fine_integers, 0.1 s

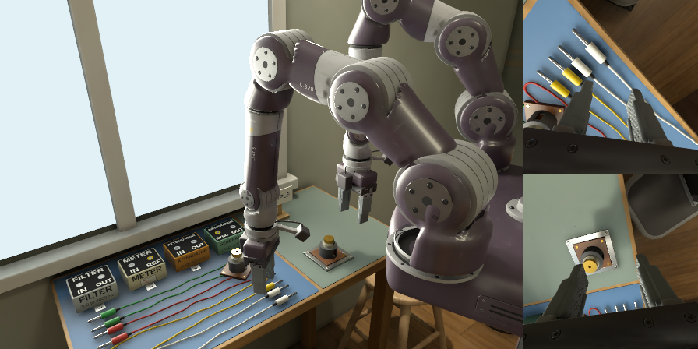R 303 -135 154, 1 0 -100, -90 44 0, 60. L 402 131 81, -1 0 -100, -24 97 0, 44. Camera -6 712 675, 52 -74 -42, -83 -56 -3
30306,-13539,15385,-16526,26634,5,6028,40161,13141,8146,3816,-31093,-36,4358

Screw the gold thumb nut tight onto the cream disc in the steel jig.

done
